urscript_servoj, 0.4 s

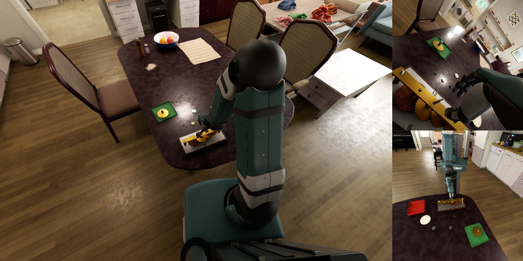R joints -10 29 137 -25 -10, 488 84 146, 6 -10 -99, 95 31 3, 36, tips 15 22 124, 24 72 125, 6 72 125. Torso joints 675. Base. Camera 9 168 863, 54 -4 -84, -8 -100 0
servoj([-0.1732, 0.5079, 2.3947, -0.4407, -0.1773])
rq_move(161)
set_thumb([0.015, 0.022, 0.124])
set_index([0.024, 0.072, 0.125])
set_middle([0.006, 0.072, 0.125])
set_torso([0.675])
set_base([0.000, 0.000, 0.0000])

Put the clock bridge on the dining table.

servoj([-0.1895, 0.5143, 2.4008, -0.4521, -0.1771])
rq_move(159)
set_thumb([0.015, 0.021, 0.124])
set_base([0.000, 0.000, -0.0001])
